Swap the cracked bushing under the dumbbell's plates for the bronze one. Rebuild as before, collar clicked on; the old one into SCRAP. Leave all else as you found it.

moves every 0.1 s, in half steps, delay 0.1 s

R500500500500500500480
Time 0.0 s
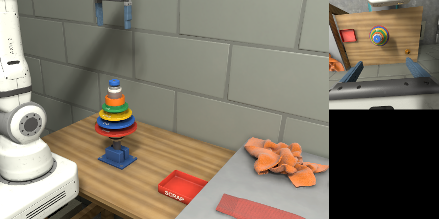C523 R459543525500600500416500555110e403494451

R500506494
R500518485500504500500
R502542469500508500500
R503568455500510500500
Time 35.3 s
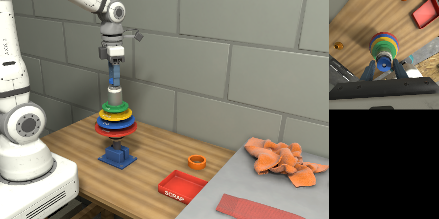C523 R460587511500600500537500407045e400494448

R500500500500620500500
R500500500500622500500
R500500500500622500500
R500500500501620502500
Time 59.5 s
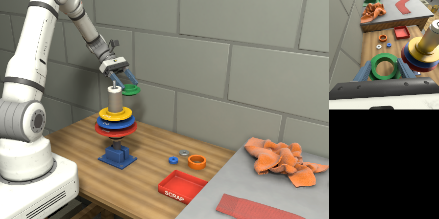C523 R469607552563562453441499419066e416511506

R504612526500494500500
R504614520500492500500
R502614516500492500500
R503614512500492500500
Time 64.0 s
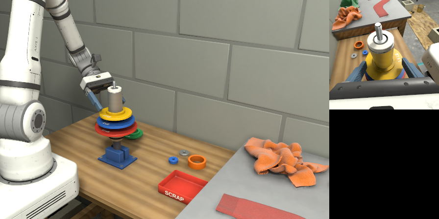C523 R458610513557562446431499427090e411501488

R514506488502500499460
R507502495500500500460
R503502497500500500460
R502500499500500500460
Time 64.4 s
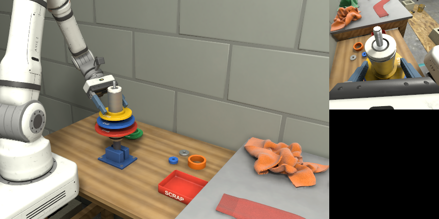C523 R461611510557562446431499427078e413501487

R500500500500500500460
R499498498500500500460
R499498498500500500490
R499498498500500500490
R500498500500500500490
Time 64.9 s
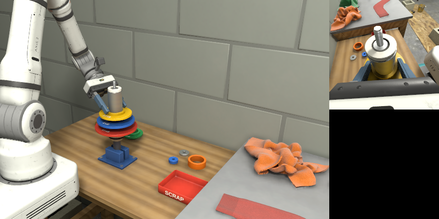C523 R461612510557562446432499427066e413501487

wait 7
R498480501
R498460501
R500432500
R499412498
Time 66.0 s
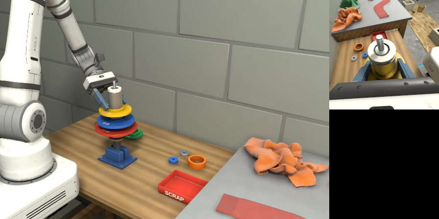C523 R461607510557562446432499427066e412500484

R498398501
R497398499
R500400500
R500404500
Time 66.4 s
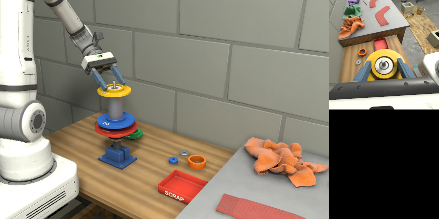C523 R461588510557562446432499427066e408496471

R500416506
R502432521499498498500
R509454553499496498500
R515474583500494500500
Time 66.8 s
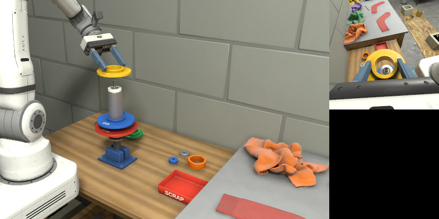C523 R461573513557562446432499427066e406495463

R521504602500494500500
R521528608500492500500
R518552601499492498500
R517570593499492498500
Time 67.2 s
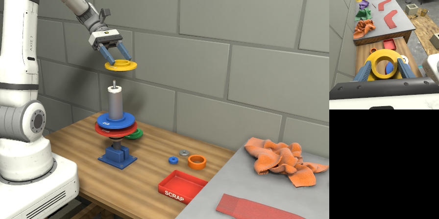C523 R465575533559562449435499424066e410498478

R516586580499492498500
R514594570500492500500
R511602558500492500500
R507606549502492499500
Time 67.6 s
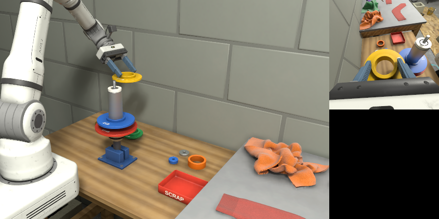C523 R468592548562562452439499421066e414506497

R506610541502492499500
R505612533500492500500
R504614524500492500500
R504616520499492498500
